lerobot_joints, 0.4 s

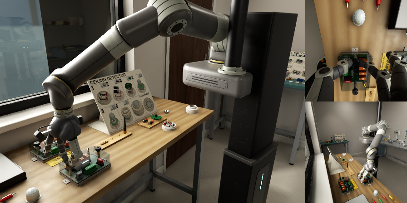R joints -100 75 -47 77 43 61 14, 271 615 84, 5 0 -100, 99 16 5, 16, tips 0 -22 175, 30 95 176, 0 17 178, -30 95 176. Torso joints 964. Base. Camera -462 858 550, 71 -62 -32, -66 -75 1
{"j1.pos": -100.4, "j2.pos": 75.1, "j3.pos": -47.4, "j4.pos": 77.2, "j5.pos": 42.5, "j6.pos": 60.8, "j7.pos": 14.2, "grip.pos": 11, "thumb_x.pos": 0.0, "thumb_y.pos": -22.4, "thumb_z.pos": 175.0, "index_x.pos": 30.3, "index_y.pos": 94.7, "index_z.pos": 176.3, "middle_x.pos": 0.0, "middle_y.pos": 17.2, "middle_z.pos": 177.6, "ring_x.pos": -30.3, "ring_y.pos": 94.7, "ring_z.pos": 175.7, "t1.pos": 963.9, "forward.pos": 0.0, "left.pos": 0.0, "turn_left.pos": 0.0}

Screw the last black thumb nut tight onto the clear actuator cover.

{"j1.pos": -103.2, "j2.pos": 80.4, "j3.pos": -55.6, "j4.pos": 74.6, "j5.pos": 46.4, "j6.pos": 70.1, "j7.pos": 51.4, "grip.pos": 11, "thumb_x.pos": 0.0, "thumb_y.pos": -24.2, "thumb_z.pos": 175.2, "index_x.pos": 30.3, "index_y.pos": 94.9, "index_z.pos": 176.0, "middle_x.pos": 0.0, "middle_y.pos": 18.9, "middle_z.pos": 177.7, "ring_x.pos": -30.3, "ring_y.pos": 94.7, "ring_z.pos": 175.7, "t1.pos": 963.3, "forward.pos": 0.0, "left.pos": 0.0, "turn_left.pos": 0.0}
